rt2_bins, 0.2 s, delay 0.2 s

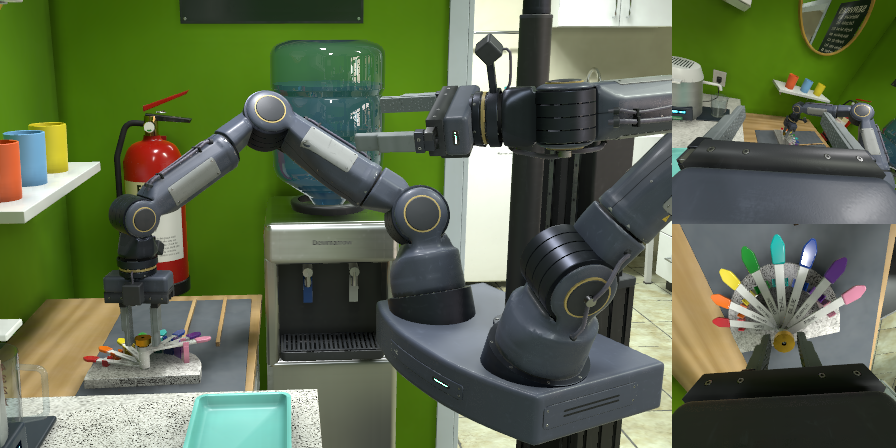R 570 -295 86, 0 0 -100, -87 50 0, 37. L 356 160 500, 69 -72 -7, -67 -68 29, 110. Base. Camera 834 985 600, -44 -87 -24, -89 45 0

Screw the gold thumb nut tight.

0 128 128 128 128 128 208 169 128 128 128 128 128 128 0 128 128 128
